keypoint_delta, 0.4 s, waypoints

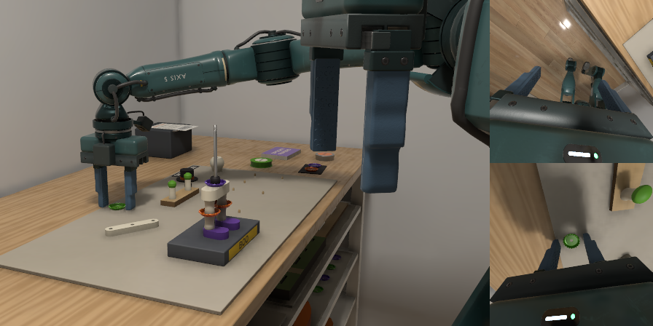R -233 295 917, -1 100 0, 96 1 -28, 44. L 74 80 367, 0 100 0, -14 0 99, 110. Base. Camera 1165, 0 24 97, 100 0 0

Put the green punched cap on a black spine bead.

R500499500517500495483500505
